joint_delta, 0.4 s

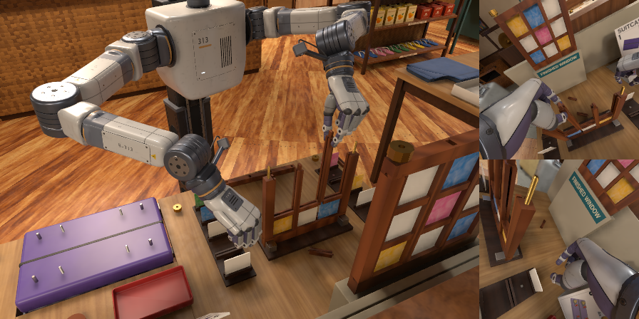R joints 88 57 -95 88 84 -47 8, 641 -297 152, 0 0 -100, 91 42 0, 9, tips 15 29 125, 15 64 126, 6 43 74, -10 40 66, -22 40 59. L joints 100 21 -89 85 73 -60 60, 644 -41 302, 1 -26 -97, -97 25 -7, 5, tips 15 -32 124, 16 -58 126, 6 -45 63, -10 -43 56, -22 -41 51. Torso joints 711. Base. Camera 1019 -579 719, -64 48 -60, 61 79 -3

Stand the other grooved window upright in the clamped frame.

R500500500500500500500499t500500500i500499500m500500500r500500499l500500500 L492502497506490506506495t501492498i502509497m500500500r500500500l500500501 B500500500
